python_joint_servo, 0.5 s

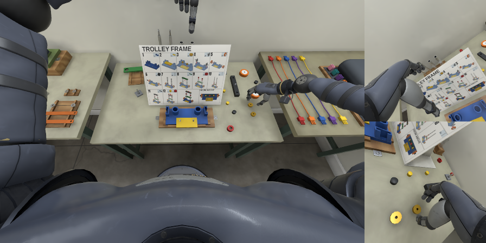R joints 79 70 -108 84 123 -33 -55, 529 -397 51, 0 0 -100, 70 71 0, 41, tips 15 19 124, 23 75 125, 6 75 125, -10 40 66, -22 39 59. L joints 108 12 -78 88 71 -97 72, 557 -26 424, 0 0 -100, -100 0 0, 96, tips 15 12 123, 21 -106 124, 4 -106 125, -13 -107 122, -28 -104 102. Torso joints 645. Base. Head 0 63. Camera 113 0 616, 45 0 -89, 0 -100 0
right.servo_j([1.380, 1.224, -1.885, 1.458, 2.154, -0.584, -0.967])
right.gripper.move(0.041)
right.move_thumb(0.015, 0.019, 0.124)
right.move_index(0.023, 0.075, 0.125)
right.move_middle(0.006, 0.075, 0.125)
right.move_ring(-0.010, 0.040, 0.066)
right.move_little(-0.022, 0.039, 0.059)
left.servo_j([1.877, 0.216, -1.355, 1.531, 1.232, -1.690, 1.259])
left.gripper.move(0.096)
left.move_thumb(0.015, 0.012, 0.123)
left.move_index(0.021, -0.106, 0.124)
left.move_middle(0.004, -0.106, 0.125)
left.move_ring(-0.013, -0.107, 0.122)
left.move_little(-0.028, -0.104, 0.102)
torso.move(0.645)
base.move(0.000, 0.000, 0.000)
head.move(-0.001, 1.100)

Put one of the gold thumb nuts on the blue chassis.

right.servo_j([1.275, 1.178, -1.848, 1.390, 2.214, -0.539, -1.055])
right.move_thumb(0.015, 0.018, 0.124)
right.move_index(0.023, 0.074, 0.126)
right.move_middle(0.006, 0.074, 0.125)
right.move_ring(-0.010, 0.041, 0.066)
right.move_little(-0.021, 0.040, 0.059)
